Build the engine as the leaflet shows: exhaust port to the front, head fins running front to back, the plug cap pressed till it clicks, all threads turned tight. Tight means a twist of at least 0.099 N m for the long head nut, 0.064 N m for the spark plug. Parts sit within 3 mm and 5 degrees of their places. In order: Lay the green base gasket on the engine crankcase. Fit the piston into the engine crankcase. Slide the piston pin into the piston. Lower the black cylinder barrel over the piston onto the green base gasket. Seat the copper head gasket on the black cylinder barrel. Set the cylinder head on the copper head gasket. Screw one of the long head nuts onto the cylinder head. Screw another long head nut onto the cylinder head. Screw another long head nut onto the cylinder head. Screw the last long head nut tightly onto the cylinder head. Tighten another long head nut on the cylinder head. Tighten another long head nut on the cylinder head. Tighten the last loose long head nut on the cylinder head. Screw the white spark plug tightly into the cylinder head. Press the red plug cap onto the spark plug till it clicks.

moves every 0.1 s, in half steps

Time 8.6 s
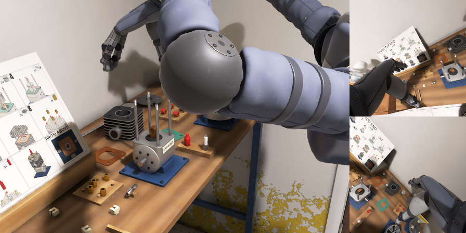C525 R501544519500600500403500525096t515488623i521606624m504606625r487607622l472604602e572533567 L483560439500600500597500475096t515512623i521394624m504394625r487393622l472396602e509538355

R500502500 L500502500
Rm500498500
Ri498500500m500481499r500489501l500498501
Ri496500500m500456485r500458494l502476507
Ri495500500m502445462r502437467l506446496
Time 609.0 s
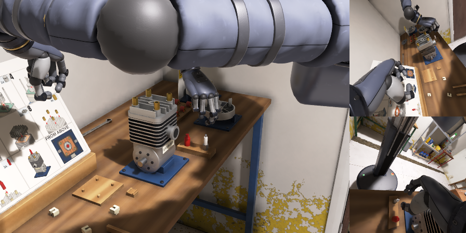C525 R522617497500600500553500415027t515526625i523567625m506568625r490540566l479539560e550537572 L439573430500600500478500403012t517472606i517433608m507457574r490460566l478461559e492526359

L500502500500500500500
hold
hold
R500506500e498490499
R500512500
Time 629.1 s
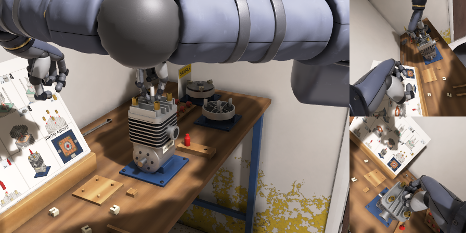C525 R486592479500600498407501537008t514535625i524559625m506558625r490543556l478542551e527518548 L440573430500600500478500403012t517472606i517433608m507457574r490460566l478461559e492525359

R497502495502616499500
R497502497504616499500
R497502497504616499500t507516494i498491497e465510416
R497502497502606499500e476484425
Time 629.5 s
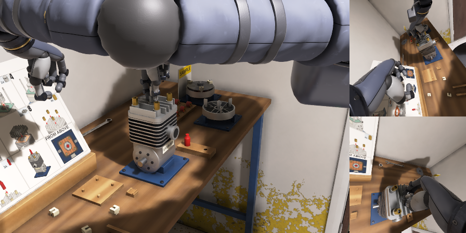C525 R486592479500600499467501594008t514535624i524559625m506558625r490543556l478542551e517522530 L440573430500600500478500403012t517472606i517433608m507457574r490460566l478461559e492525359

R497500497502564501500
R496500499502522501500
hold
hold
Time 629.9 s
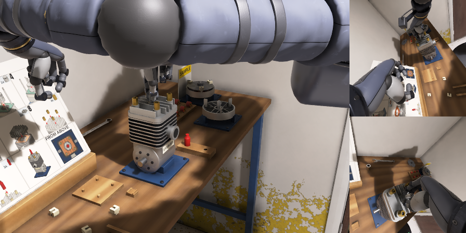C525 R486592479499600499485501599008t516536624i524559626m506558625r490543556l478542551e516521524 L440573430500600500478500403012t517472606i517433608m507457574r490460566l478461559e492525359

Rt503511497i498493498m500495498
Rt501503499i499498499m500499499
Rt500499500i500501500m500501500
R498502499t500498500i500502500m500502500
Rt500497500i500503500m500503500
Rt500496500i500505500m500504500
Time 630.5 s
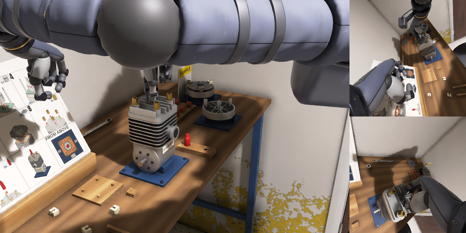C525 R486592479499600500485500599015t515532624i524562626m506562625r490543556l478542551e516521524 L440573430500600500478500403012t517472606i517433608m507457574r490460566l478461559e492525359

Rt500495500i500505500m500506500r500499502l500500503
Rr500498506l500499504
Rm501502500r500498504l501497504
Ri499500500r500499506l501498505
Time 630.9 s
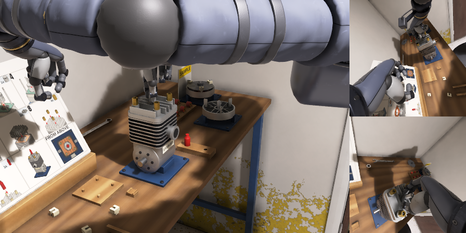C525 R486592479500600500485500599023t515528624i524566626m506567625r490541561l478540555e516521524 L439573430500600500478500403012t517472606i517433608m507457574r490460566l478461559e492525359

R500502500500490500500r500499505l500500503
R500502500500450500500l500500503e511474522
R499502502500408500500r500500502
R501500502500388500500r500500501e532462567
